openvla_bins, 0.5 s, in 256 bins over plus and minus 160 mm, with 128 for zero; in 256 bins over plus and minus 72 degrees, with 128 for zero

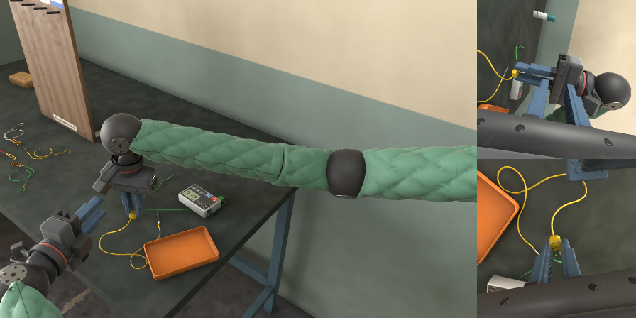R -247 120 887, -5 81 58, -98 -14 11, 15. L -294 103 779, 33 -54 78, 4 -81 -58, 25. Camera 679, 4 -81 -58

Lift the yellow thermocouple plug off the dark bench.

122 100 96 125 176 162 1 128 128 128 128 128 128 59
